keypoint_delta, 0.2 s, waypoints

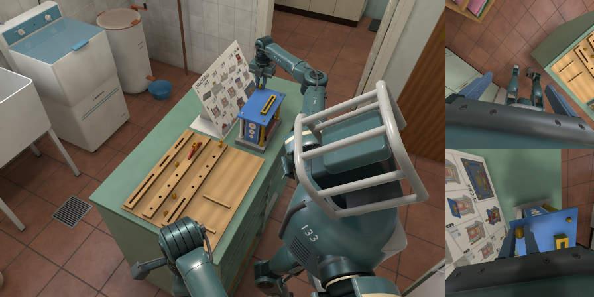R 167 912 1193, 0 100 0, 88 0 -47, 18. L -73 708 243, 0 100 0, -5 0 100, 110. Base. Camera 1108, -1 75 66, 100 1 0

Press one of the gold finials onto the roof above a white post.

R500506500509500495491500505
